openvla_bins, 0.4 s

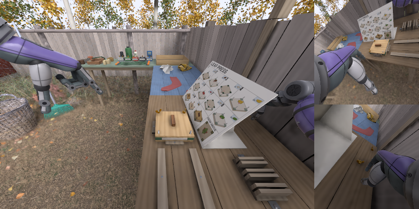R 489 54 549, 0 82 57, 9 -57 82, 16, tips 15 25 124, 15 68 126, 6 44 74, -10 40 66. L -207 -15 268, 0 82 57, -69 42 -59, 72, tips 15 13 123, 15 -106 124, 6 -44 74, -10 -40 66. Base. Head 0 35. Camera 412, 0 -82 -57

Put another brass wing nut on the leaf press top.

114 112 166 127 95 104 42 128 128 128 128 128 128 128 128 128 128 128 128 128 128 128 128 128 128 192 128 128 128 128 128 128 128 128 128 128 128 128 128 128 128 128 128
